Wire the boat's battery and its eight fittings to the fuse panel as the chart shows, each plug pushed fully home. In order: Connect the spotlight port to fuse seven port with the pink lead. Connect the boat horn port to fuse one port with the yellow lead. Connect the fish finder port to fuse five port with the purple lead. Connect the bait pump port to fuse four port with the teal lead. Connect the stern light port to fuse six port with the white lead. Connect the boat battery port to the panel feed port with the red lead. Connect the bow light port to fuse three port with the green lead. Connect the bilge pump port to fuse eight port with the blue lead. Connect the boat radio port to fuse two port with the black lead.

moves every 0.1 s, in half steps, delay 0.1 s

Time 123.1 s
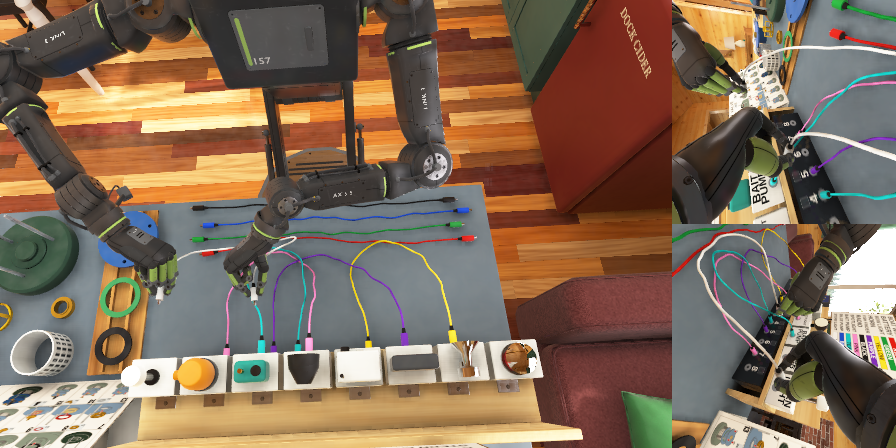C568 R404701297497569428600500496003t513534624i516558625m507545566r490542558l479541553e339650391 L446714298509570429599499512003t514466624i516443625m507455563r490457556l478458551e538689359

R504518452500492500500 L490554450500510502500
R504522448500492500500 L502562446500506502500
R504520448500494502500 L508556448500504500500
R504518452500494502500 L508548452500504500500
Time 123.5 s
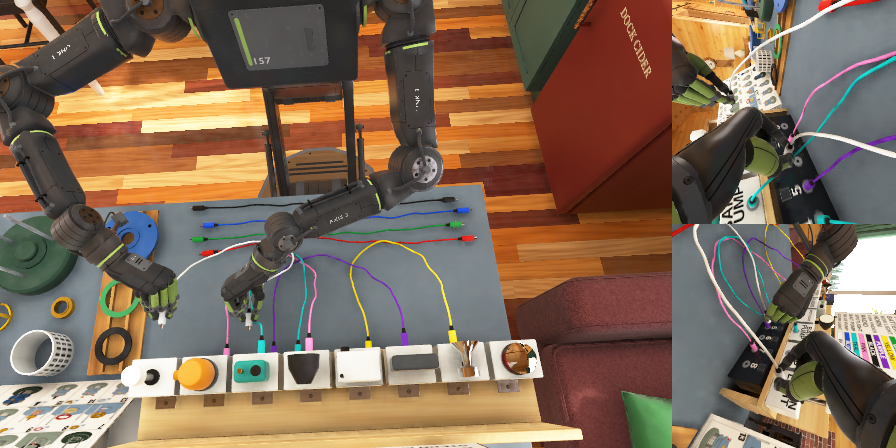C568 R405706286501570429600500502003t513534624i516558625m507545566r490542558l479541553e344655383 L443727287504570429600500505003t514466624i516443625m507455563r490457556l478458551e533687356

R503514460e523516463 L507532460
R503510470 L507520470t502487496i502512496
R503502482498500500500 L503508480t502489497i502511497r499499499
R502500492 L502502488t501493498i501507498
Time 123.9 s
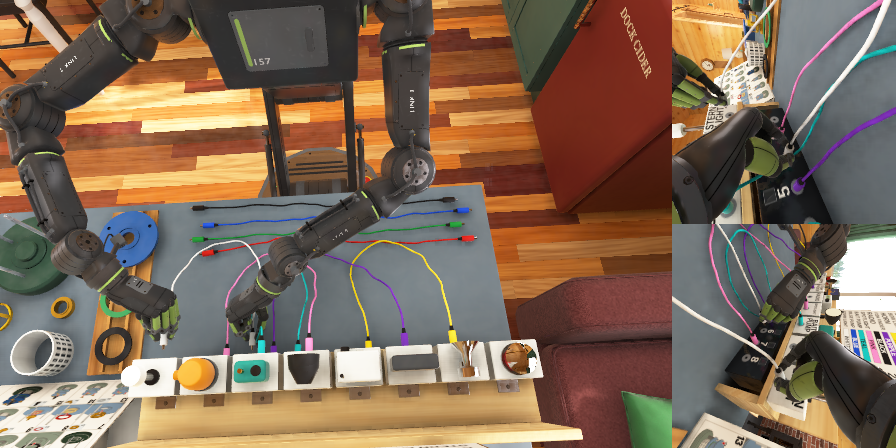C568 R405710278503570429600501504003t513534624i516558625m507545566r490542558l479541553e349659375 L443733278503570429600500504003t514466624i516443626m507455563r490457556l478458551e528685354

R500500498 Lm500501501r500500501l500501501
Lm500501502r500501502
R502496502 Ll501501502
Lm500500502
hold
